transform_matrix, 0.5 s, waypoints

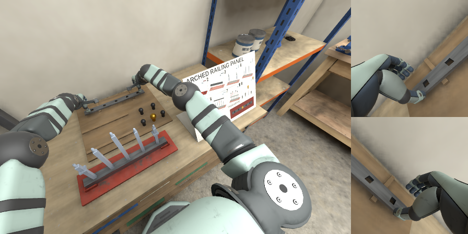R 773 -160 57, 18 6 -98, 98 3 18, 46, tips 12 10 105, 17 68 105, 3 69 105, -10 69 102. L 763 116 57, 19 -5 -98, -98 -3 -18, 46, tips 12 -10 104, 18 -69 106, 3 -68 105, -11 -69 102. Base. Head -30 52. Camera 122 -38 575, 53 -31 -79, -50 -86 0
right matrix: -0.040 0.983 0.180 0.773 0.998 0.030 0.059 -0.160 0.053 0.182 -0.982 0.057; gripper: 0.046; thumb: 0.012 0.010 0.105; index: 0.017 0.068 0.105; middle: 0.003 0.069 0.105; ring: -0.010 0.069 0.102
left matrix: 0.026 -0.982 0.186 0.763 -0.998 -0.035 -0.046 0.116 0.052 -0.185 -0.981 0.057; gripper: 0.046; thumb: 0.012 -0.010 0.104; index: 0.018 -0.069 0.106; middle: 0.003 -0.068 0.105; ring: -0.011 -0.069 0.102
base: 0.000 0.000 0.000
head: -0.527 0.899

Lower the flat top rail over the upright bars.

right matrix: -0.047 0.982 0.183 0.772 0.997 0.035 0.066 -0.161 0.059 0.186 -0.981 0.026; gripper: 0.036; thumb: 0.012 0.016 0.105; index: 0.017 0.063 0.105; middle: 0.003 0.064 0.105; ring: -0.010 0.064 0.102
left matrix: 0.025 -0.982 0.187 0.762 -0.998 -0.034 -0.046 0.116 0.052 -0.186 -0.981 0.027; gripper: 0.036; thumb: 0.012 -0.016 0.105; index: 0.018 -0.064 0.106; middle: 0.003 -0.063 0.105; ring: -0.011 -0.064 0.102
